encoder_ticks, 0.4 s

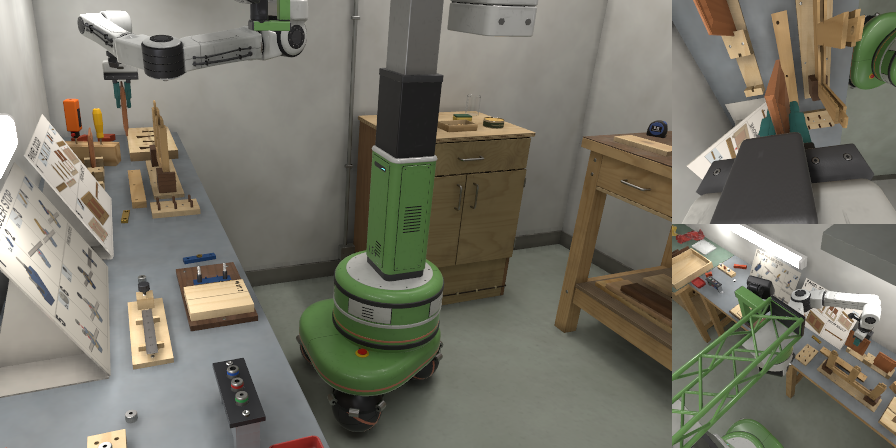R joints -28 82 80 97 -83 -100 22, 774 -170 271, 1 0 -100, -100 0 -1, 18. Torso joints 504. Base. Camera 790 1682 622, -33 -86 -38, -94 34 4
1729,2984,2963,3148,1104,911,2303,18,504,0,0,2048

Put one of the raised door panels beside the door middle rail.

1717,3081,2955,3300,974,919,2143,0,504,0,0,2048
